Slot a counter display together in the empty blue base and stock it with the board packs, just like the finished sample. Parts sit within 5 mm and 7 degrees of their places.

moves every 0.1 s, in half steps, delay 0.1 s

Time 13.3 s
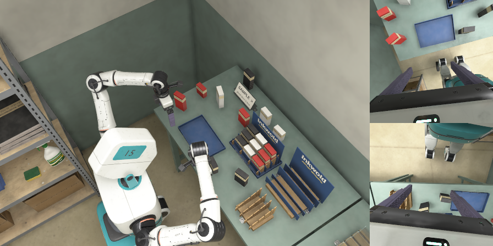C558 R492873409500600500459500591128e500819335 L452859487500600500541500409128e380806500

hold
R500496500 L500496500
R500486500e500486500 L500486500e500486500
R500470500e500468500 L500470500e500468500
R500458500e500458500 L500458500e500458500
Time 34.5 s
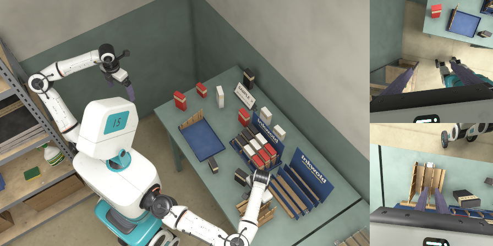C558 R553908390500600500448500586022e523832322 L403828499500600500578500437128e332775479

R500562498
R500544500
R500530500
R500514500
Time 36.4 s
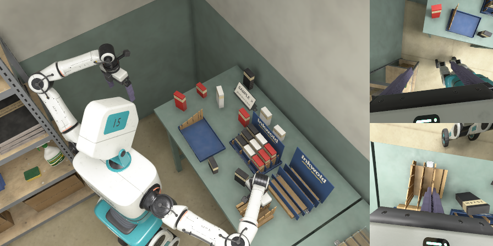C558 R553907391501600500448500586003e523832322 L403828499500600500578500437128e332775479

R472424547
R461440566e522472545
R454456582e527466561
R450470590500502500500e527468571
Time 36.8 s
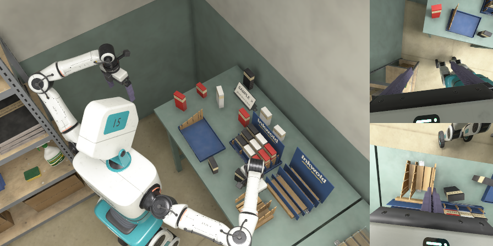C558 R545893404501600500448501586003e527826331 L403828499500600500578500437128e332775479

R448484593e524470577
R446494595
R446500595
R446506595502502502500
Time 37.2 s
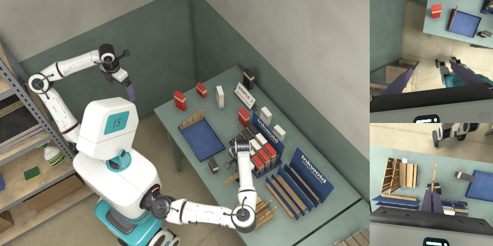C558 R533891424501600499449501586003e532821350 L403828499500600500578500437128e332775479

R446508595
R446512595
R446516595
R448518595e487492597
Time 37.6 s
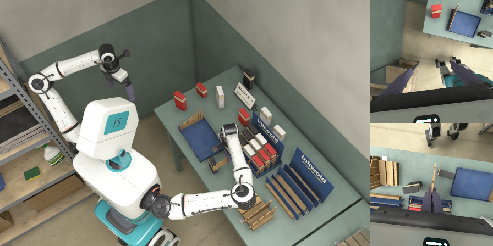C558 R521894445500600499450501587003e532819371 L403828499500600500578500437128e332775479

R448520593
R448520593502502500500
R446522593
R448522593
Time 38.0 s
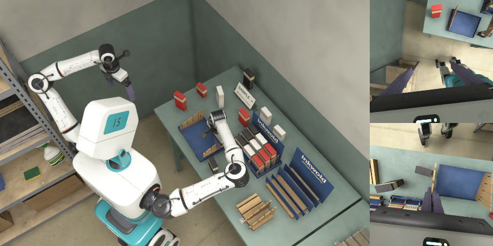C558 R510898465500600499451501587003e526820393 L403828499500600500578500437128e332775479

R448524593
R448526593
R450526592
R452528590502502498500
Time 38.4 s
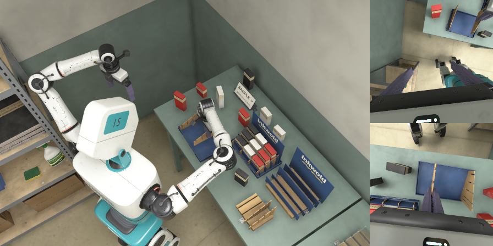C558 R498904485499600499451501587003e514825413 L403828499500600500578500437128e332775479

R454530584
R465528564
R480522539
R495512518
